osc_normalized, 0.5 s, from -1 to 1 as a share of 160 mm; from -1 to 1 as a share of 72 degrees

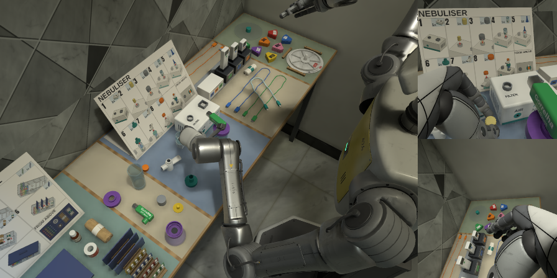R 413 -453 1305, 78 5 -63, -21 -92 -33, 104, tips 9 -10 133, 25 112 135, 7 113 135, -11 113 131. L 588 -81 965, -13 -55 -83, -98 22 1, 4, tips 16 -35 134, 17 -63 136, 7 -48 69, -11 -45 61. Base. Camera 331 572 1915, 19 -56 -81, -94 -35 2

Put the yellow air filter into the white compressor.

[0.000, 0.000, 0.000, 0.000, 0.000, 0.000, -1.00, 0.000, 0.000, 0.000, 0.000, 0.000, 0.000, 0.000, 0.000, 0.000, 0.000, 0.000, 0.000, 0.446, -0.533, -0.004, -0.004, -0.005, -0.026, 1.00, 0.001, -0.006, 0.004, 0.000, 0.000, 0.000, 0.000, 0.000, -0.006, 0.000, -0.008, 0.002, 0.000, 0.000, 0.000]
